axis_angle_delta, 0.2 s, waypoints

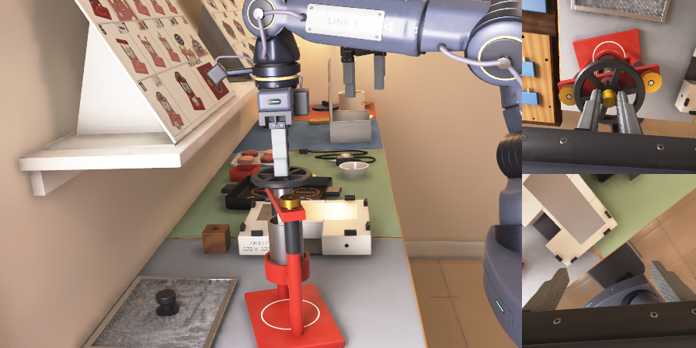R 401 -248 314, 0 0 -100, -57 -82 0, 102. L 536 188 267, 0 0 -100, 3 -100 0, 19. Base. Camera 430 1012 500, 16 -95 -28, -99 -15 -7

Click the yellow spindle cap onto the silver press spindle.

right position: 0.0 -0.1 -0.1; rotation: -0.33 -0.48 -0.81 0.9
left position: 0.0 -0.1 0.1; rotation: 0.04 -0.99 0.13 0.1; gripper: 1.1
base: 0.0 0.0 0.0
